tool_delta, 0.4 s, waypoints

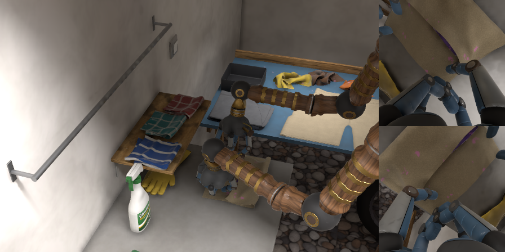R 157 1257 1516, -13 96 -25, -94 -4 33, 40, tips 0 -27 175, -26 0 109, 0 33 179, 16 0 140. L 90 1258 1321, 7 94 35, 94 5 -32, 39, tips 0 27 175, -27 0 110, 0 -32 179, 15 0 140. Base. Camera 2206, -1 59 81, 100 1 0

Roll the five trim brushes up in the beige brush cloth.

R494508516498504500499t500500500i500500504r507500489 L506492521503499501501t500501501i500500504m500500500r506500490
